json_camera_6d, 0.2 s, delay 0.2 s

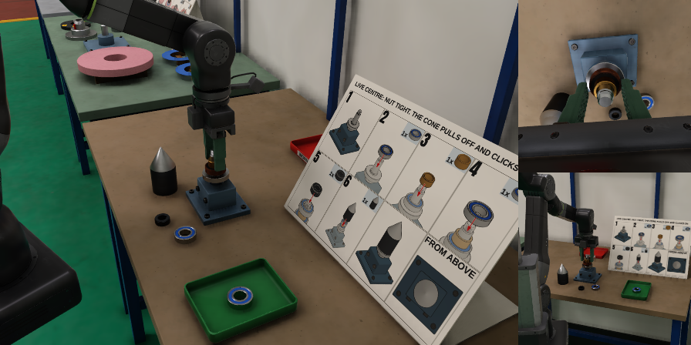R -87 -28 991, 0 86 51, 42 47 -78, 41. Base. Camera 595, 0 -86 -51
{"arm": {"position": [-0.087, -0.028, 0.991], "rotation": [0.908, -0.213, 0.359, 0.418, 0.467, -0.779], "gripper": 0.041}, "base": [0.000, 0.000, 0.000]}

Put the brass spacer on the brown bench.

{"arm": {"position": [-0.087, -0.027, 0.990], "rotation": [0.908, -0.214, 0.359, 0.418, 0.467, -0.779], "gripper": 0.001}, "base": [0.000, 0.000, -0.001]}
